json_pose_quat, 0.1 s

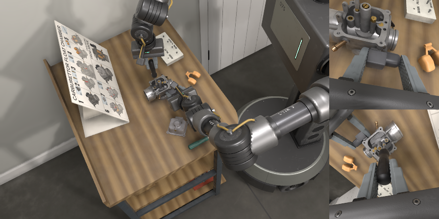R 587 -127 992, 1 -1 -100, 97 -23 1, 19. L 525 -86 834, 17 -80 -57, -98 -21 1, 50. Base. Camera 623 654 1989, -3 -50 -86, -96 26 -12
{"right": {"position": [0.587, -0.127, 0.992], "rotation": [0.004, 0.783, 0.622, 0.000], "gripper": 0.019}, "left": {"position": [0.525, -0.086, 0.834], "rotation": [0.292, 0.692, -0.555, 0.359], "gripper": 0.050}, "base": [0.000, 0.000, 0.000]}

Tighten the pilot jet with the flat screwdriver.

{"right": {"position": [0.587, -0.127, 0.990], "rotation": [0.001, 0.916, 0.402, 0.002], "gripper": 0.000}, "left": {"position": [0.525, -0.086, 0.832], "rotation": [0.289, 0.692, -0.555, 0.359], "gripper": 0.040}}
